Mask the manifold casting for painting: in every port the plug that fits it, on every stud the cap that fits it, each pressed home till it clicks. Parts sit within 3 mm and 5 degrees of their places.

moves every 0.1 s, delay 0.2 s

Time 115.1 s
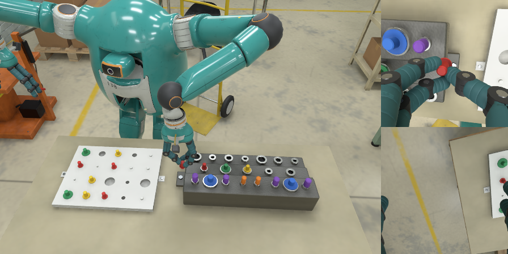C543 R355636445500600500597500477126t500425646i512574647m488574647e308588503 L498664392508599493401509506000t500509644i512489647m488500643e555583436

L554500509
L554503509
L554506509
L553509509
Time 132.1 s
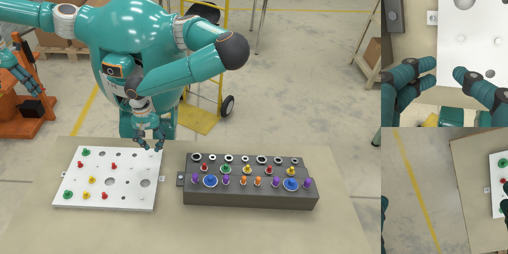C543 R355636445500600500597500477126t500425646i512574647m488574647e308588503 L460680421510599492401511506018t500518646i512483647m488483646e516588412

L446504510e446508495
L445505511e446510499
L446505511
L446505511
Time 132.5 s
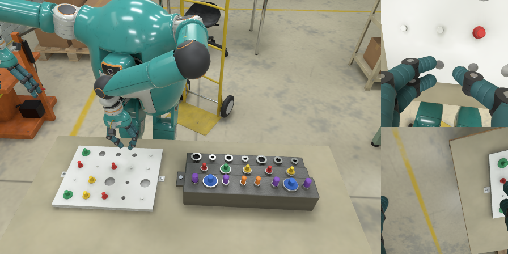C543 R355636445500600500597500477126t500425646i512574647m488574647e308588503 L436682425510599493401510506018t500518646i512483647m488483646e491592409

L447505511
L447504510
L454504509
L464504508
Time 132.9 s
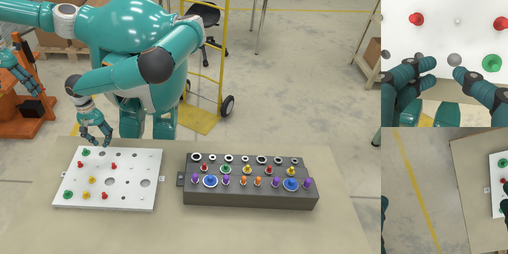C543 R355636445500600500597500477126t500425646i512574647m488574647e308588503 L412684430510599493401510506018t500518646i512483647m488483646e470598414

L480502504
hold
hold
L501500500500500501500
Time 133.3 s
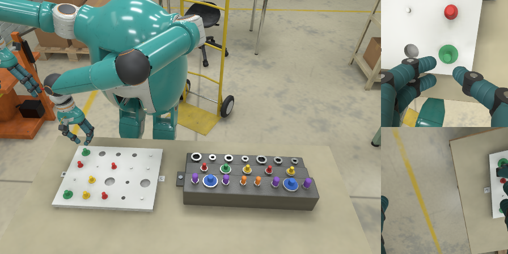C543 R355636445500600500597500477126t500425646i512574647m488574647e308588503 L399685433510599493401510506018t500518646i512483647m488483646e461600417

L500500500
L500502500
L500510500
L501518500
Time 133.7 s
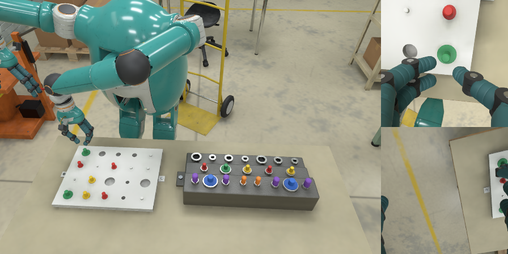C543 R355636445500600500597500477126t500425646i512574647m488574647e308588503 L399685433509599493401509506018t500518646i512483647m488483646e461600417

L501520500
L500517500t500496500i500504500m500504500
L499513501t500495500i500505500
L500509500t500495500i500505500m500504500
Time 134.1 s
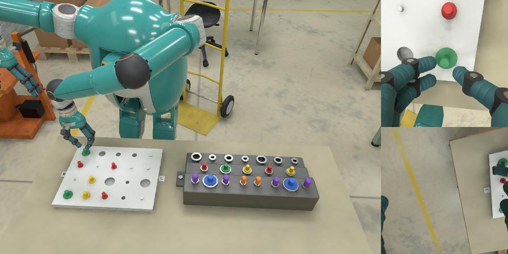C543 R355636445500600500597500477126t500425646i512574647m488574647e308588503 L400692433509599493401509506018t500518646i512483646m488483646e460605417

L501505500t500495500i500505500m500505500
Lt500495500i500502500
Lt500500499i500499500m500505500
Lt500501499i500500499m500505500
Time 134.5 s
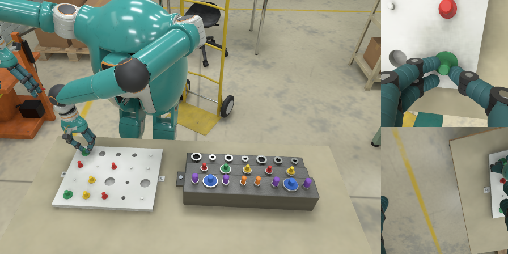C543 R355636445500600500597500477126t500425646i512574647m488574647e308588503 L400695433509599493401509506007t500512646i512487647m488489646e460607417

L500500500m500505500
L500497500t500497499i500503499m500501499
L500492500t500491497i500507498m500504498
L501486500t500486494i500511496m500507496
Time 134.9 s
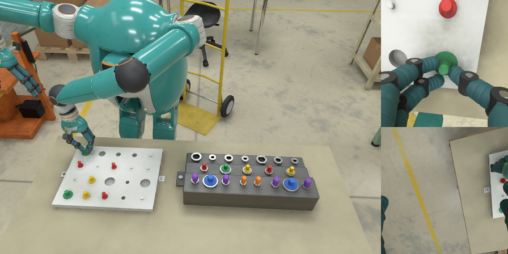C543 R355636445500600500597500477126t500425646i512574647m488574647e308588503 L400695433509599493401509506006t500513645i512487646m488494647e460607417

L506481499t500486494i500512495m500508496e507483498
L523480496t500488495i500514495
L542483494t500489495
L552488493i500515494
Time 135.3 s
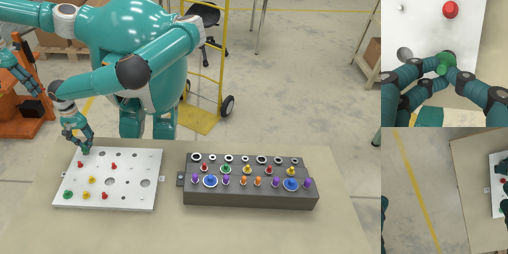C543 R355636445500600500597500477126t500425646i512574647m488574647e308588503 L402689433509599493401509506000t500508644i512487647m488499643e464600416

L554492493
L554494493
L554494494
L554493494e551487499
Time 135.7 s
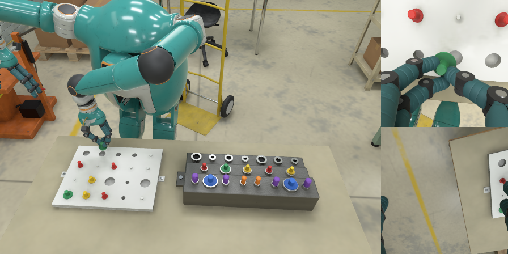C543 R355636445500600500597500477126t500425646i512574647m488574647e308588503 L425684430508599493401509506000t500508644i512487647m488499643e486594410

L555494494e553487503
L554493495e555489507
L555494495e557491511
L555494495e558492516
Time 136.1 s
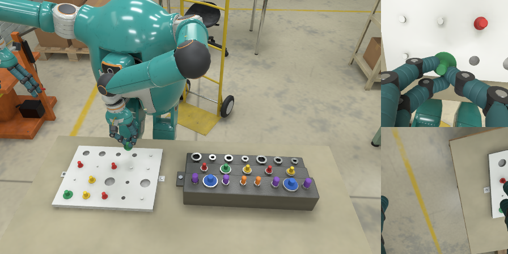C543 R355636445500600500597500477126t500425646i512574647m488574647e308588503 L448681427508599493401509506000t500508644i512487647m488499643e510588411

L554493496e558493522
L555493496e559494530
L554494496e557496535
L548494497e549498536
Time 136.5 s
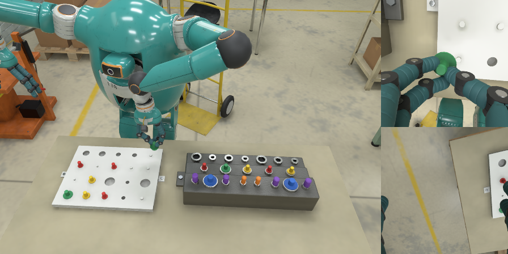C543 R355636445500600500597500477126t500425646i512574647m488574647e308588503 L472678425508599493401508506000t500508644i512487647m488499643e537585420

L540496498e539500533
L536495497500500499500i500516493e527489532
L537495497e523484533
L533496498e524493534
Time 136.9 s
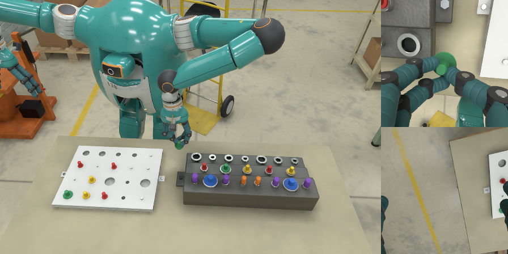C543 R355636445500600500597500477126t500425646i512574647m488574647e308588503 L492676423508599493401509506000t500508644i512487647m488499643e555583436

L521498499
hold
Lt500490496
hold
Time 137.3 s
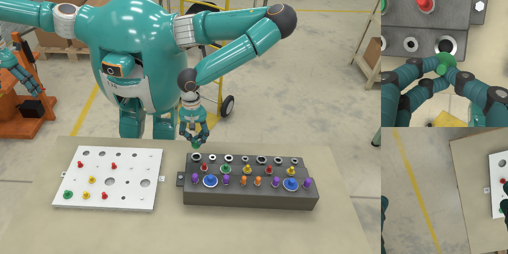C543 R355636445500600500597500477126t500425646i512574647m488574647e308588503 L504675422508599493401509506000t500508644i512487647m488499643e562582446

L500502499
L500511495e497505492
L499520491e493509485
L499520493
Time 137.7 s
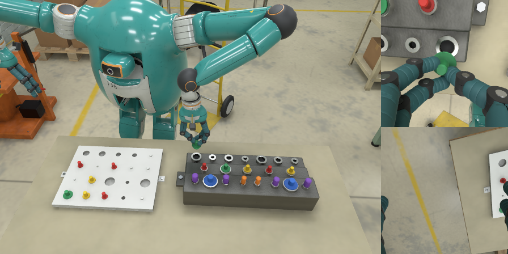C543 R355636445500600500597500477126t500425646i512574647m488574647e308588503 L504675422509599493401509506000t500509645i512487647m488499643e561583444

L500513497500500500500
L500510500
L500509501
L500508500
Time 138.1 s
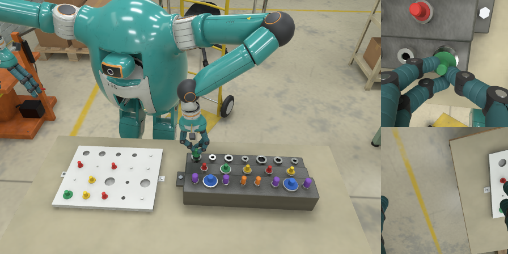C543 R355636445500600500597500477126t500425646i512574647m488574647e308588503 L503683419509599493401509506000t500509645i512487647m488499643e559585439

L500508500
L500509500
L500509500
hold
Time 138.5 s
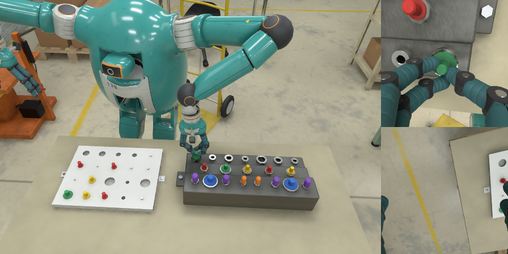C543 R355636445500600500597500477126t500425646i512574647m488574647e308588503 L503686420509599493401509506000t500508645i512487646m488499643e558586438

hold
L501506500t500492497i500518493m500504498
hold
L501505500t500489495i500514496
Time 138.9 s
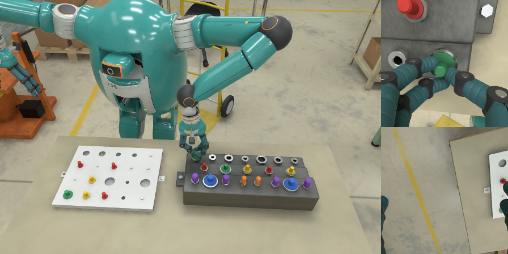C543 R355636445500600500597500477126t500425646i512574647m488574647e308588503 L503687420509599493401509506000t500507644i512486646m488499643e558587437

L501501500
L500497500
L500497500
hold
hold
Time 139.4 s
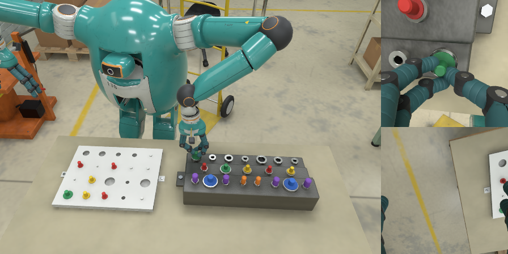C543 R355636445500600500597500477126t500425646i512574647m488574647e308588503 L503686420509599493401509506000t500507644i512486647m488499643e558587437

hold
L500500500t500491496i500511496m500503499
Lt500497499i500504499m500501500
L500499500t500501500i500499500m500499500
L500497500t500502500i500498500m500498500
L500490500t500503500i500497500m500496500
L497484500t500499500i500501500m500500499
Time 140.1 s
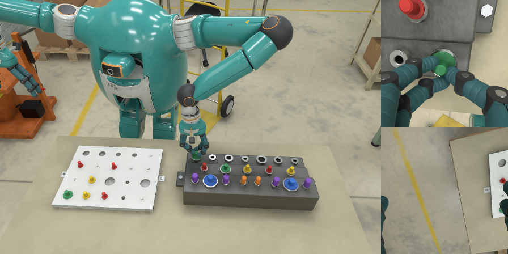C543 R355636445500600500597500477126t500425646i512574647m488574647e308588503 L503686420509599493401509506001t500509645i512484648m488499644e558586438

L486483499t500504499i500497499m500495500
L473486498t500506500i500498499m500490502e479490481
L459493497t500507501i500499499m500488503e463489467
L449500496e449493459
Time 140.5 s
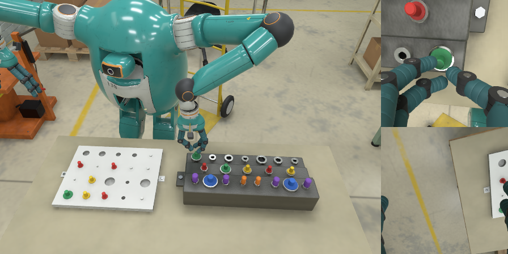C543 R355636445500600500597500477126t500425646i512574647m488574647e308588503 L499680419509599493401509506006t500512644i512483647m488495643e555583436

L446505496m500495502e446497461
L446506497i500501500m500497501e445503466
L446506497t500501500e445504472
L447507497e446506478
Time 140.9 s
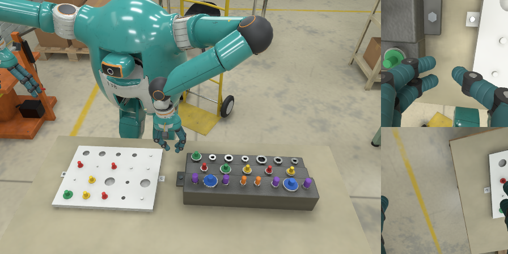C543 R355636445500600500597500477126t500425646i512574647m488574647e308588503 L477679418509599493401510506017t500517645i512482647m488485646e531581419

L446505496e448506484
L446506497e448509487
L446507497e449511490
L447506496e452511495
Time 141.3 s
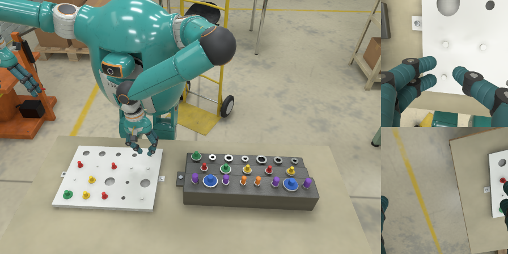C543 R355636445500600500597500477126t500425646i512574647m488574647e308588503 L454682417510599494401510506018t500518645i512483647m488484647e507585411

L454504496e460510499
L464504498e469508500
L480504499
hold
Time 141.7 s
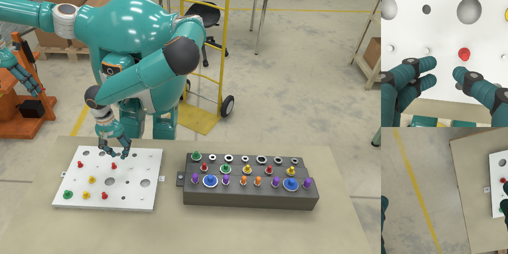C543 R355636445500600499597500477126t500425646i512574647m488574647e308588503 L432684416510599494401510506018t500518645i512483647m488483647e489589410

hold
hold
hold
L500500500
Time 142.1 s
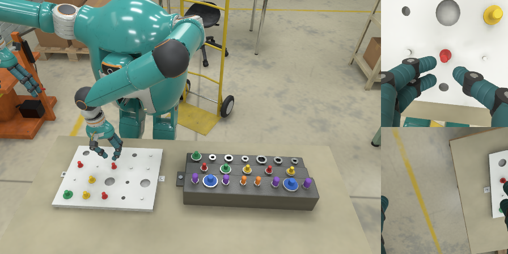C543 R355636445500600500597500477126t500425646i512574647m488574647e308588503 L429685416509599494401510506018t500518645i512483647m488483647e488590410

L501505500
L502514501
L502520501
L501520501
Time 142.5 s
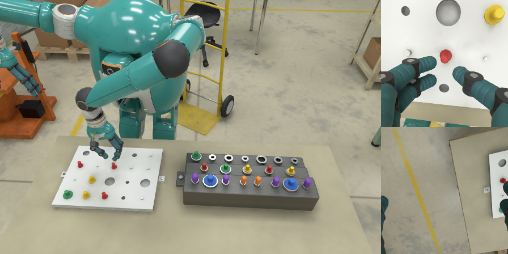C543 R355636445500600500597500477126t500425646i512574647m488574647e308588503 L429688416509599494401510506018t500518645i512483647m488483647e487591410

L500516500t500495500i500505500m500505500
L500511500
L500506500t500495500i500506500m500505500
L500503500t500495500i500506500m500505500
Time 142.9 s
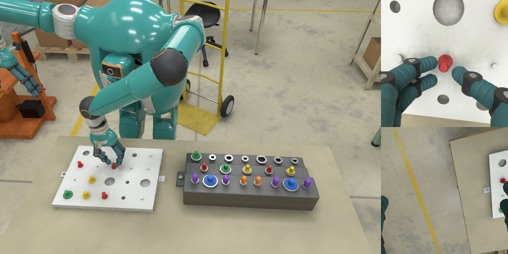C543 R355636445500600500597500477126t500425646i512574647m488574647e308588503 L430695416509599494401510506011t500515645i512486647m488487647e486596409

Lt500495500i500506500m500505500
Lt500501500i500501499m500506500
Lt500499500i500503499m500501500
L500499500t500493497i500508497m500504498
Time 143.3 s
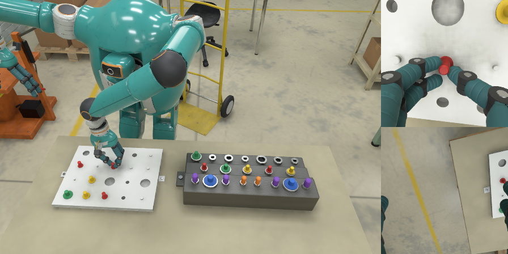C543 R355636445500600500597500477126t500425646i512574647m488574647e308588503 L429695416509599494401509506004t500512646i512489648m488492647e486597409

L500495500t500487494i500512495m500507496
L501489500t500484492i500514494m500509495
L502483500
L512480500t500488494i500515493
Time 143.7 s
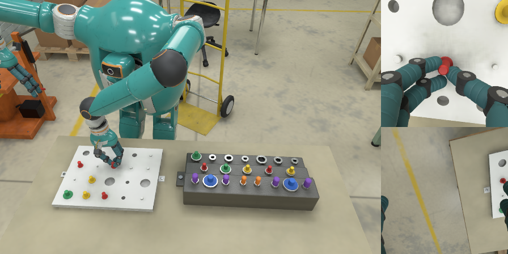C543 R355636445500600500597500477126t500425646i512574647m488574647e308588503 L430693416509599494401509506000t500509644i512489647m488499644e486595409

L531479499i500516493
L545481499m500503499e545479504
L551486499e548480507
L552489500500500500500
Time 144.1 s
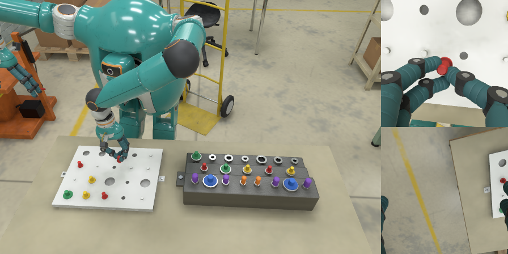C543 R355636445500600500597500477126t500425646i512574647m488574647e308588503 L442684415509599493401509506000t500509644i512489647m488500643e499587410

L553491501
L553490501
L553490503
L553489504
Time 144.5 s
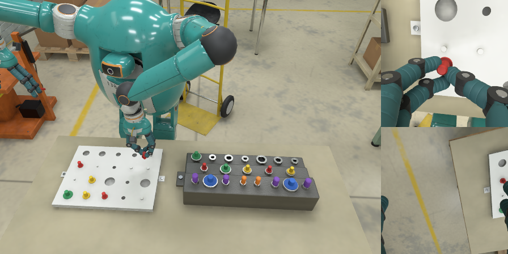C543 R355636445500600500597500477126t500425646i512574647m488574647e308588503 L465680415508599493401509506000t500509644i512489647m488500643e523582416

L552489504e551495532
L553491505e551497538
L553493506e551503543
L553495506e550508549
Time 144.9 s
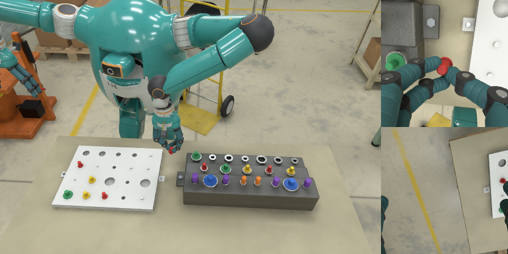C543 R355636445500600500597500477126t500425646i512574647m488574647e308588503 L488676417508599493401509506000t500509644i512489647m488500643e547580430

L554499507e544511552
L550501508e537514551
L541501507
L529501505
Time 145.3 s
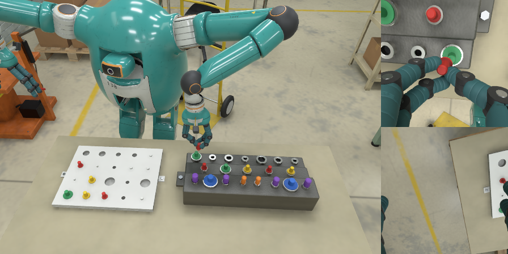C543 R355636445500600500597500477126t500425646i512574647m488574647e308588503 L511674420508599493401508506000t500509644i512489647m488500643e568585452

L513501502
L502500500t500489496i500517493
hold
hold
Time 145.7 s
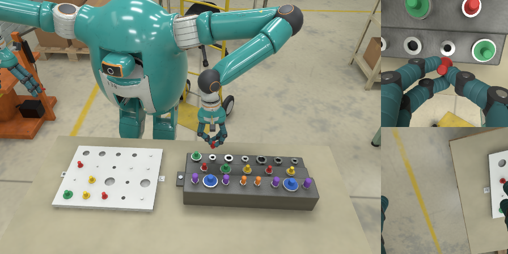C543 R355636445500600500597500477126t500425646i512574647m488574647e308588503 L518675421508599493401509506000t500509644i512489647m488500643e572588461

L499510495499500496500
L499520491498500494500
L499520493499500496500
L500513498
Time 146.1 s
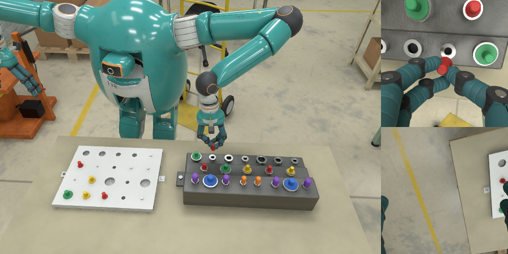C543 R355636445500600500597500477126t500425646i512574647m488574647e308588503 L518679419513599491401514506000t500509645i512489648m488500643e569587454

L500510500
L500509500
L500508500
L499508500
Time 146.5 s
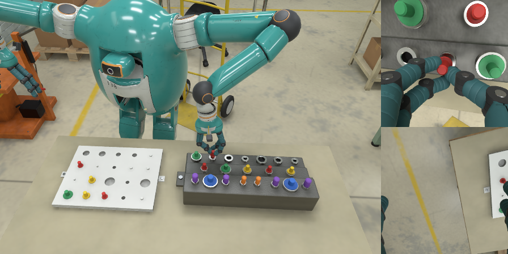C543 R355636445500600500597500477126t500425646i512574647m488574647e308588503 L518684418514599491401515506000t500509645i512489648m488500643e567587450

L500509500
L500508500
L500507500
hold
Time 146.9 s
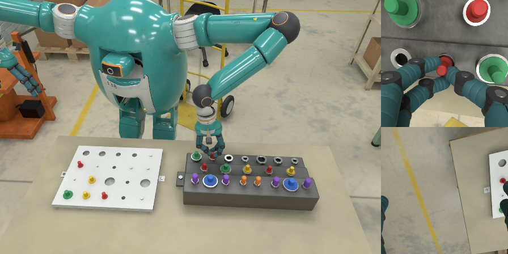C543 R355636445500600499597500477126t500425646i512574647m488574647e308588503 L518687419514599491401515506000t500508645i512488647m488500643e567588448

L501506499
hold
L501504499t500492496i500519491
L501500499
L500497500
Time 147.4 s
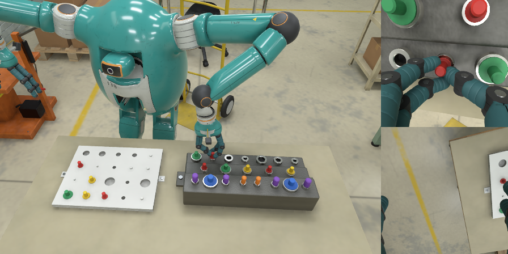C543 R355636445500600500597500477126t500425646i512574647m488574647e308588503 L517687419514599491401515506000t500507644i512488648m488499643e566588448

L500497499
hold
hold
hold
